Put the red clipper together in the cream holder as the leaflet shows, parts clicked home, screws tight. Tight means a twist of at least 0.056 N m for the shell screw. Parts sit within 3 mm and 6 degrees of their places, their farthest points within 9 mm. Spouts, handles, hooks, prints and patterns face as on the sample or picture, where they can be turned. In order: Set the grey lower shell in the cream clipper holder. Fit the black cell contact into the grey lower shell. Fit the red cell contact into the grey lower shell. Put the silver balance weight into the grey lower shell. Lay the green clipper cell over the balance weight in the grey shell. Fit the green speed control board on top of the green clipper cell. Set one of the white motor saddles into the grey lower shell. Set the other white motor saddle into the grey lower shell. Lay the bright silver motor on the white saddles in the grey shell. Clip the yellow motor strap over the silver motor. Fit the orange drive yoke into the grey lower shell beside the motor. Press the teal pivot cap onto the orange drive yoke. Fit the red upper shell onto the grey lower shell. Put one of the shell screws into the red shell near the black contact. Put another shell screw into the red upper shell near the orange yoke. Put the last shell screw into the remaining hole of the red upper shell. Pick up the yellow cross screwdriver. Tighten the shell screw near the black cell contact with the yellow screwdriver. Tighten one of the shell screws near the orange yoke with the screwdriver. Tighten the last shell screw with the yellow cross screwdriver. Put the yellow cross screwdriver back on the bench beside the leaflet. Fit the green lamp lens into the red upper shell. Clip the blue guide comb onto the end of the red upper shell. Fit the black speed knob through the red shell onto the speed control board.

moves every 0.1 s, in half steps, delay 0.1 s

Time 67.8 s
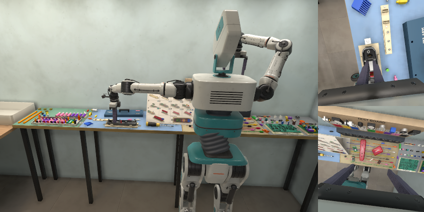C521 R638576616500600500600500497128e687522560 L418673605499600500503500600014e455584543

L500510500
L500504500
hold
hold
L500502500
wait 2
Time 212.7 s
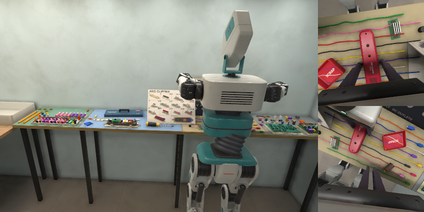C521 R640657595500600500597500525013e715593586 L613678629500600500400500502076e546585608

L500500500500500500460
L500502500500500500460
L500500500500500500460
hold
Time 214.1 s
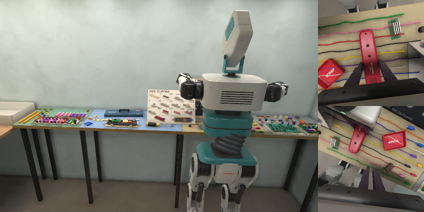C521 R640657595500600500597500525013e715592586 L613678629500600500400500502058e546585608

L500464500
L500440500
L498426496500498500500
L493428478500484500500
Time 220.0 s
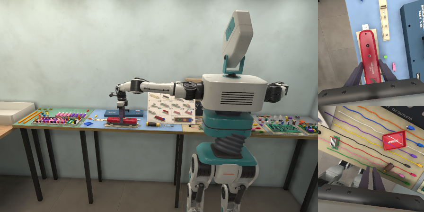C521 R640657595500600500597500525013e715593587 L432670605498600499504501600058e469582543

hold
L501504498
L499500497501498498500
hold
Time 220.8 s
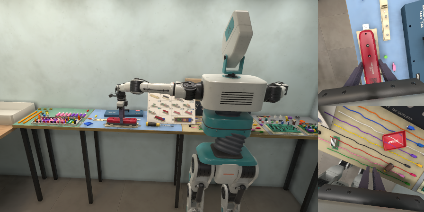C521 R640657595500600500597500525013e715593587 L432670605499600500503500600058e469582543

L500504500
L500504500
L499504502
L499504502501502503500
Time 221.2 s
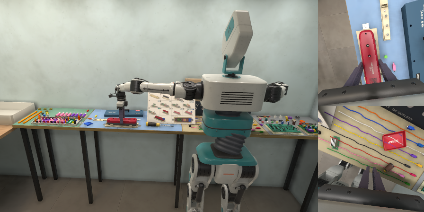C521 R640657595500600500597500525013e715593587 L432670605500600500503500600058e469582543

hold
hold
L500500500500500500500
hold
hold
hold
L500500500500500500512
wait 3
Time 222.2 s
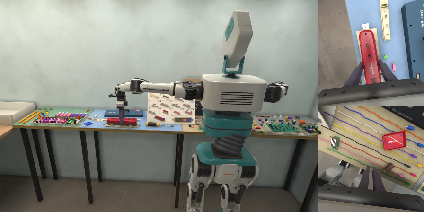C521 R640657595500600500597500525013e715593587 L432670605500600500503500600058e469582543

hold
R490500501500498500500 L499490502
R474500502500496500500 L501478503501500503500
R449500504500492500500 L504458501501502503500
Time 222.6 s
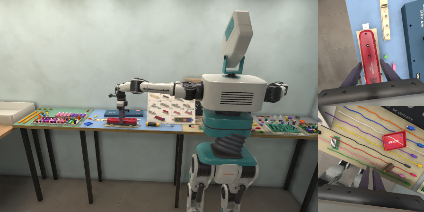C521 R639657595500600500597500526013e714593587 L432669605500600500503500600070e469582543

R423500507500488500500 L511444498500506500500
R411500508500486500500 L543456493498522499500
R409500507500484500500 L583480488498542499500
R429498506500488500500 L607494484500554500500
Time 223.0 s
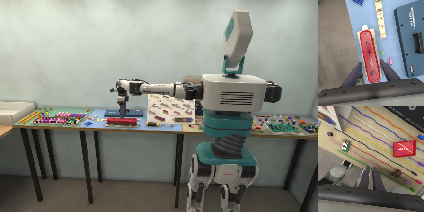C521 R624657596500600500594500534013e699594596 L436660605499600500511500599070e468583537

R455498503502492501500 L614496484500558500500
R480500501 L615498483498558499500
L616498484498558496500
L618498482498558496500
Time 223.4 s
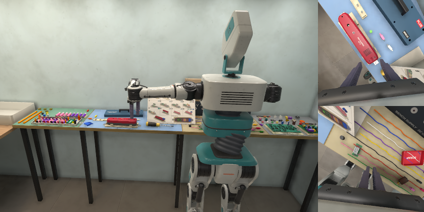C521 R613657597501600500592500540013e687594601 L460658602498600501551500586070e468588526

L616500484499558497500
L616500484499560497500
L616498484497560498500
L618498482497558498500
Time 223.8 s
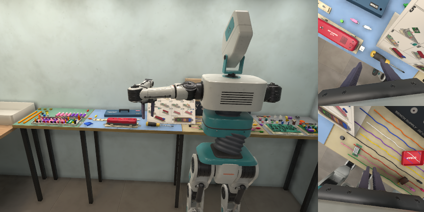C521 R613657597500600500592500540013e688594600 L485658598499600501583501555070e468588525

L616500484499558497500
L611500485499554497500
L601498486498550496500
L577498489498538496500
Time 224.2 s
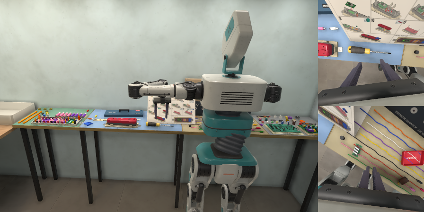C521 R613657597500600500592500540013e688594600 L507657595499600501598501520070e468584533

L550500493499524497500
L525500495500512500500
L508500498500504500500
hold
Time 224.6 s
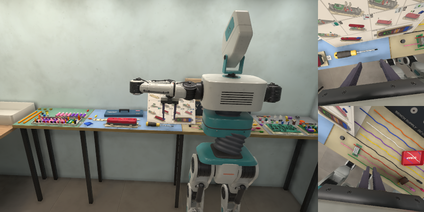C521 R613657597500600500592500540013e688594600 L522657593499600500600501494070e469582541

hold
hold
B500500503
B500500508
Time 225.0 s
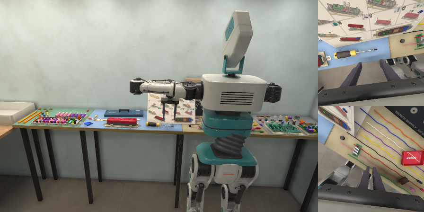C521 R613657597500600500592500540013e688594600 L523657593500600500600500494070e469582541

B500500515
B500500522
R497500501 B500500528
L498500499 B500500534
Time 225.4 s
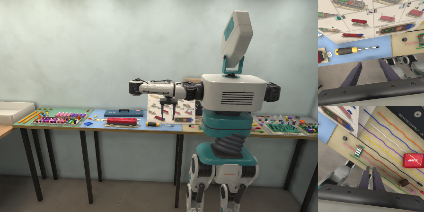C521 R609657597500600500590500544013e684594604 L519657589500600500600500498070e468582535

B500500541
B500500547
B500500552
B500500556
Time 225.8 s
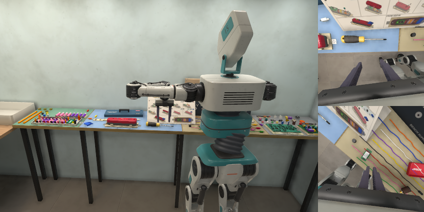C521 R601657597500600500585500553013e672594613 L512657580500600500600500509070e466582518

B500500561
B500500566
B500500570
L499500497 B500500573
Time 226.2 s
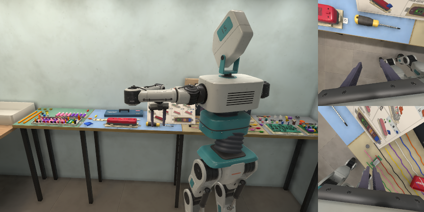C521 R584657595500600500572500570013e653594624 L501657559500600500596500529070e468582492

B500500576
R498500499 B500500579
B500500581
B500500582
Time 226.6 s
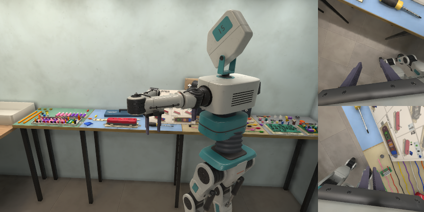C521 R566657587500600500554500584013e626594632 L494657533500600500586500551070e478582460

B500500582
B500500582
B500500582
B500500581
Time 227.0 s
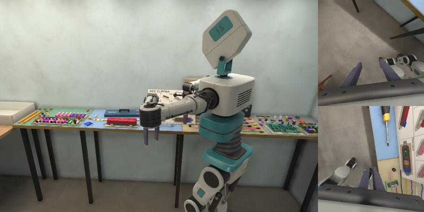C521 R549657575500600500531500595013e596594633 L493657504500600500571500571070e496582430

B500500580
B500500578
B500500576
B500500572
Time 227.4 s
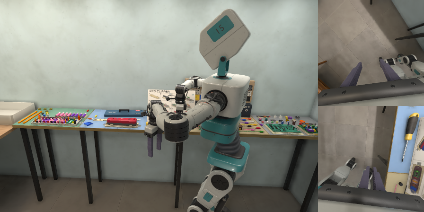C521 R538657561500600500509500600013e567594627 L498657480500600500553500585070e521582405

B500500569
B500500565
L499500502 B500500560
B500500555
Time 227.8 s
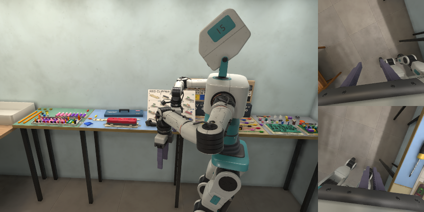C521 R529657545500600500487500599013e544594617 L509657457500600500533500594070e547582390

B500500550
R501500503 B500500545
B500500539
B500500533
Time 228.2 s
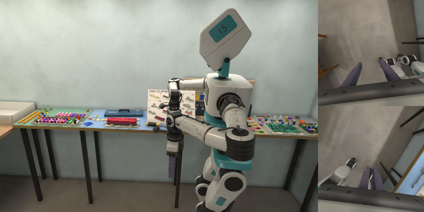C521 R526657532500600500471500596013e529594606 L520657442500600500517500598070e567582382

B500500527
B500500520
L499500502 B500500513
B500500506
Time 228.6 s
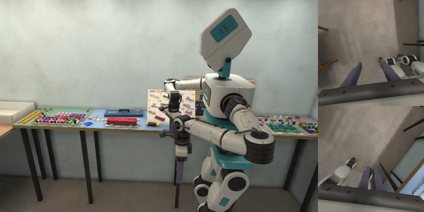C521 R524657525500600500461500592013e522594599 L527657434500600500508500600070e579582379

B503500502
B510500500
B519500500
R497502501 B529500500
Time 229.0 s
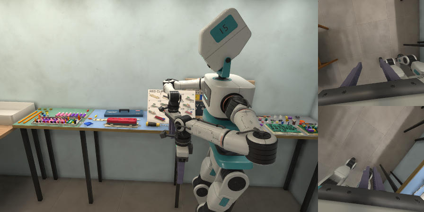C521 R523657523500600500460500592013e519594598 L527657433500600500506500600070e578582379

B538500500
B545500500
B552500500
B557500500
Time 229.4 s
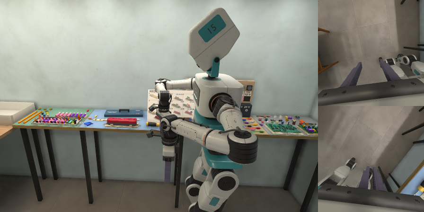C521 R507657524500600500460500592013e503594599 L511657434500600500506500600070e562582380

B562500499
B565500499
B567500500
B567500500
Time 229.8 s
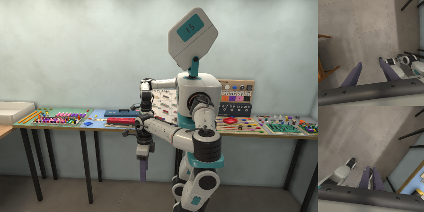C521 R480657525500600500460500592013e476594600 L483657435500600500506500600070e535582381

B566500500
B563500500
L500500500 B559500500
B554500500
